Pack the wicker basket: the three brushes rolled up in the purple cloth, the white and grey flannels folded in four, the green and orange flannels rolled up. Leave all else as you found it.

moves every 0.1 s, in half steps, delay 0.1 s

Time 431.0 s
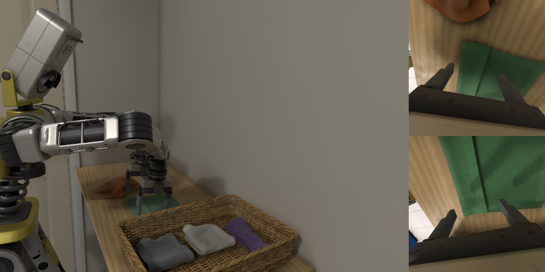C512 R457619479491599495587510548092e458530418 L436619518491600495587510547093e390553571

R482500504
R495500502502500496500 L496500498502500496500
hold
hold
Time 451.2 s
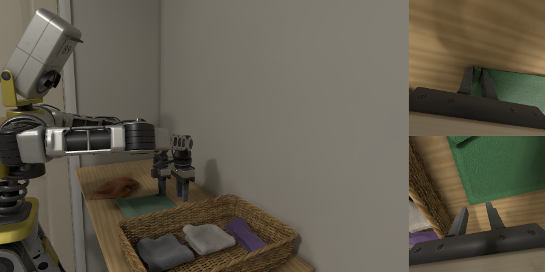C512 R483611493501600500449501586038e458538428 L458629540506599491549490414017e389558570

L505506491491500495500
L504506489491500495491
L505504487489500494500
L505504487489500494492
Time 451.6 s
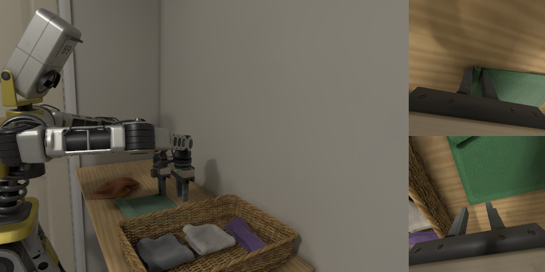C512 R483611493501600500449501586038e458538428 L458629540508599487549484414016e387559572

hold
L502504496
hold
hold
hold
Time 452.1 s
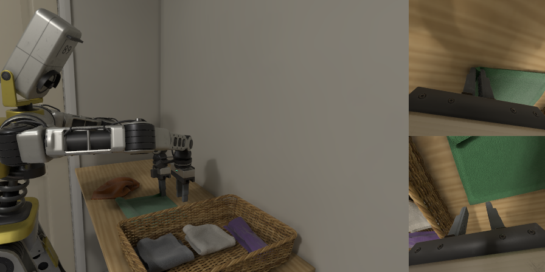C512 R483611493501600500449501586038e458538428 L459629539511598482549480415008e387560572

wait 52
L502502496
hold
hold
hold
L500500500
L500500500498500499500
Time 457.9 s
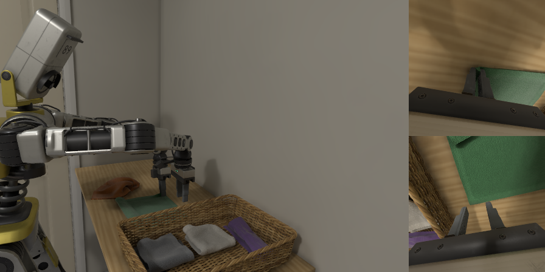C512 R483611493501600500449501586038e458538428 L459629538511598482549479415008e387560572

L497496505491500495500
L496492511482500490500
L496490516479502488495
R499502502 L497490514479502488500
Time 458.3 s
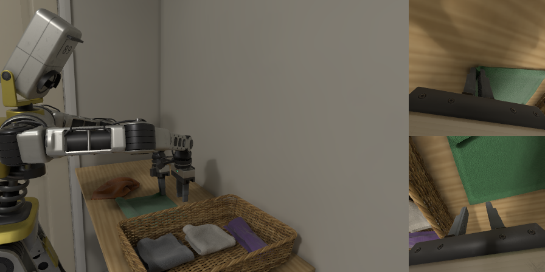C512 R483611493501600500449501586038e458538428 L458628540515595474547470417006e383561575

R499508506504500502500 L494494515482500490500
R498512512504500505500 L492496518482500490500
R498514515504500505500 L491498520482500490500
R498514517505498503500 L491498520484500491500
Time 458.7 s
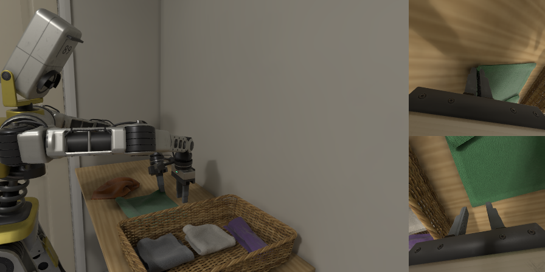C512 R483613495498600502449498586038e458539428 L457627543522589461544455422004e376564579

R498514517505500503500 L491498520484500491500
R498514517504500502500 L491498520484500491500
R498514517504500502500 L493498521482500490500
R498514515505500503500 L494498519484500491500
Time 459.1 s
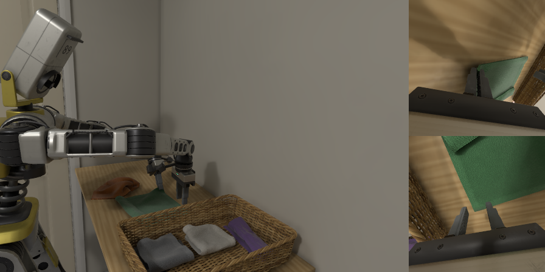C512 R482616498497600505449494586038e458542431 L455626548528582451540443428004e370567582

L494500511491500495500
L498500504496500498500
R500500500
hold
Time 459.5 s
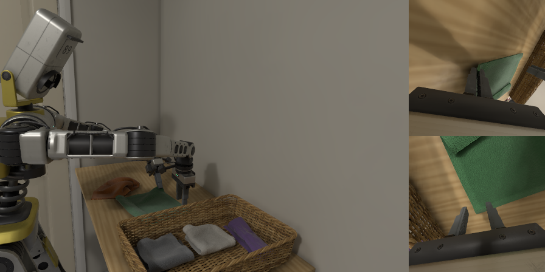C512 R482618500495600507449492586038e458544432 L454626550531578446538438432004e366569582

hold
R509516509500492500504
R517530519500482500500
R521536523498480499500
R522534521499482497500
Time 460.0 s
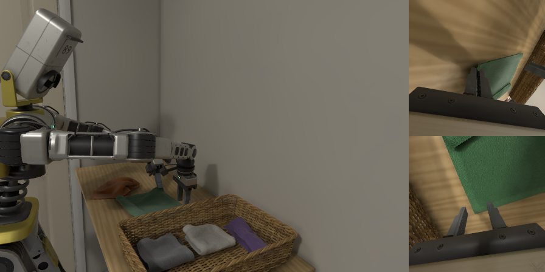C512 R484621502495600506444492582042e457546436 L454626550531578446538438432004e366569582

R513532514501488498500
R504526505
R500516500
hold
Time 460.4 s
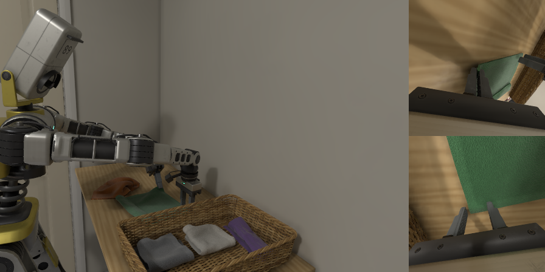C512 R487628505495600506437492577042e455552442 L454626550530578446538438432004e367569582

hold
hold
hold
R500504500
R500508500
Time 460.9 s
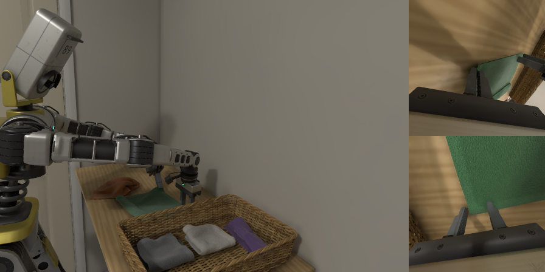C512 R487628505495600506437492577042e455552442 L454626550530578446538438432004e367569582

R499510502
R499510502
R500510500
R499512502500500500495
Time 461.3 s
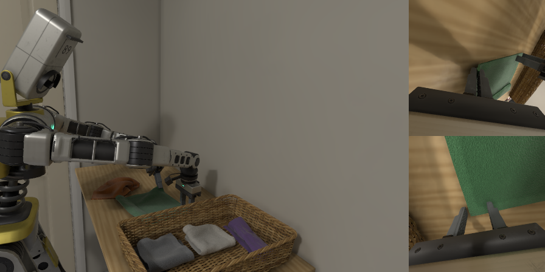C512 R487630505495600506437493577042e454553443 L454626550531578446538438432004e367569582

R498510504501500503500
R494510506503500504490
R492508510505500503500
R491508509505500503490
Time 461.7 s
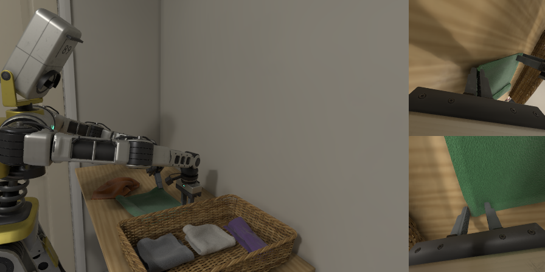C512 R487630505495600506437492577032e454553443 L454626550531578446538438432004e367569582

R491508509504500505490
R493508505506500506496
R492508507506498506500
R492508507506498506493
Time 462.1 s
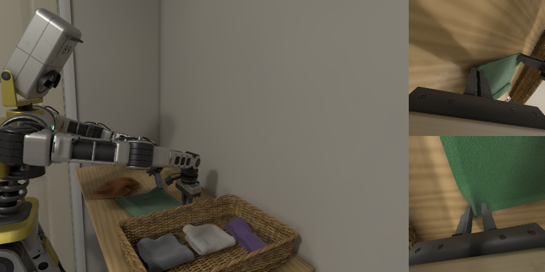C512 R486629506492599510437488577020e454554442 L454626550531578446538438432004e367569582

R490508510506500506500
R491506509508500507495
R490508510508500507500
R493506508506500506495
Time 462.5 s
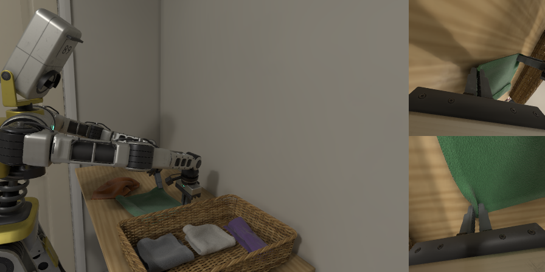C512 R485629507489598514438482576009e454555441 L454626550531578446538438432004e367569582

R493506508504500505495
R496508503
hold
hold
R497510501
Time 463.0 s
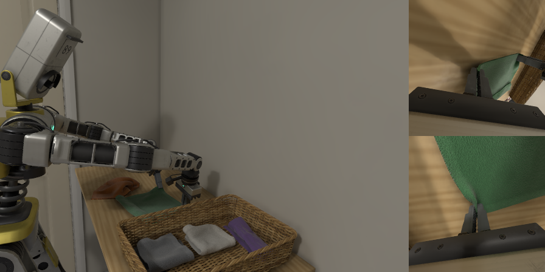C512 R485629508487598516438479576005e454555441 L454626550531578446538438432004e366569582

hold
hold
hold
hold
R497508501
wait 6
R496504500 L500498500500498500500
R493492501506506506500 L498492499497492501500
R490476501513512514500 L496482500495484502500
R488466500518514517490 L496478500493480501500e478484515
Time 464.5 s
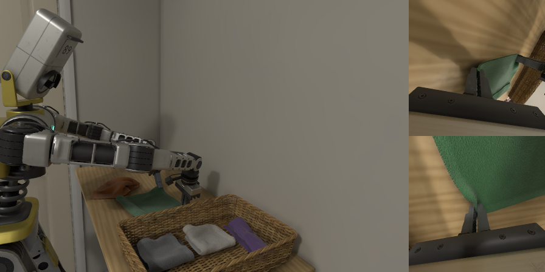C512 R484629508486597518440477577005e455555439 L454625550532578447540438433004e366568583

R489464499518514517500 L494476499492482502500e479484513
R488464498519514520500 L491472500488488500500
R483464498521512521500 L491466500483492498500
R481464497522512521500 L488464500481496497500
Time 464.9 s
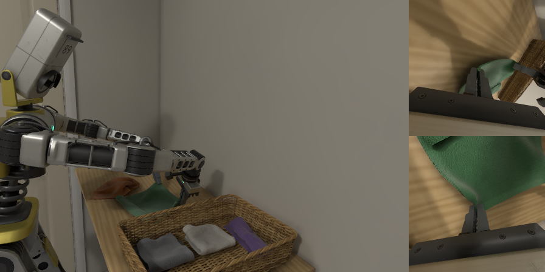C512 R482621508476591533452460578004e457554431 L452620550538575446549434442004e361566586

R483462498521512523500 L488462498481498497500
R484462496521512523500 L488462500481496497500
R484462496521512523500 L488464500480496498500
R484464496522512521500 L488464500480496498500
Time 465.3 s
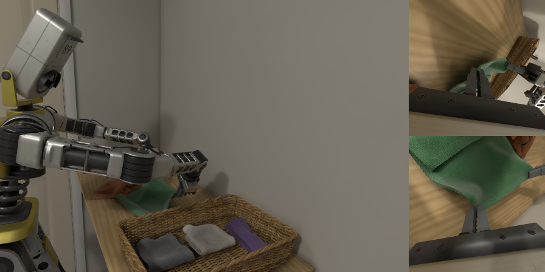C512 R478613507466580549467441574004e458556421 L450612550541566438549426454004e356566587

R483462498522512521500 L489462499480496496500
R481460494519512524500 L486460497477496496500
R480456491518510526500 L484458496473498499500
R480456491520510527500 L484454496473498499500e481494505
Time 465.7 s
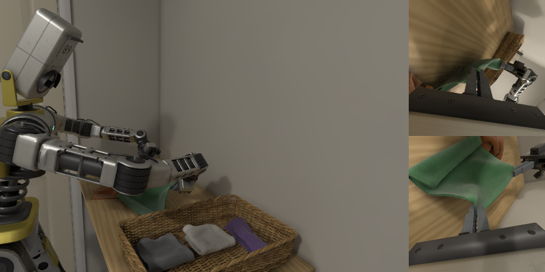C512 R474604506459565564485426566004e457559412 L447603549545555429548419467004e351566588

R479454493520510527500 L484454496473498499500
R477454492518510526500 L484454496472496501500
R477454492517512528500 L482456495472496501500
R480456491519512528500 L484454496473498499500e479516497
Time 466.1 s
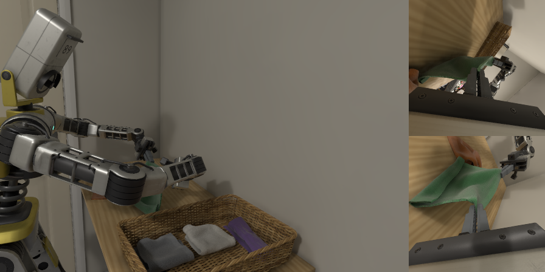C512 R469594504453547575505417555004e455561403 L444593548546540421549414485004e346566589

R480456491518510526500e489508466 L484454496473498499500e481522494
R482460495514508524500 L488460498475498504500e488522493
R486464497512506525500 L493464501476500507500e495520493
R490466497511506526500 L496466500476502507500e502520492
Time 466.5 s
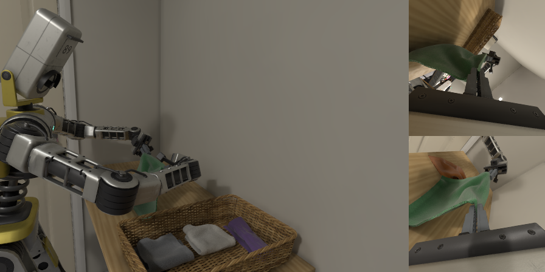C512 R465585503452528583526414544004e453563396 L440584548548524416549413503004e342569589

R490466497509506525500 L496468500476502507500e500520491
R488466498510506524500 L493466501476500507500e499522490
R488466498510506524500 L493466501476500507500e500524488
R488466498509506525500 L494466499476502507500e501524489
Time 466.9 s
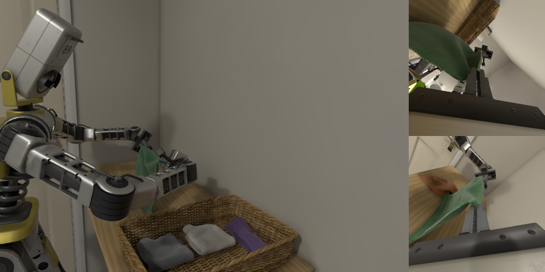C512 R463577502452513587543417536004e451565393 L439576548546511412554418518004e342574587

R490468497510506524500 L496468500478502506500e501522489
R495482497506504515500 L497480501486500504500e499514493
R498494499
hold
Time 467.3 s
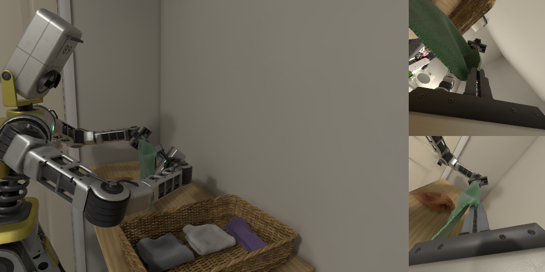C512 R461571501455501589557423530004e449567390 L438570548545500411558424529004e342578585

hold
hold
hold
hold
